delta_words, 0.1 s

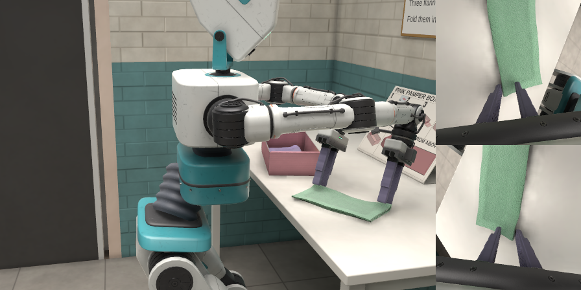R 484 505 1236, -29 91 -31, 61 42 67, 35. L 328 506 1380, -29 91 -30, -61 -42 -67, 32. Base. Camera 536, 0 27 96, 100 -1 0

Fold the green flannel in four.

R right 3 up 7 away 4 tipaway 1 tipright 1 open 3 L right 3 up 8 away 3 tipaway 1 tipright 1 open 6
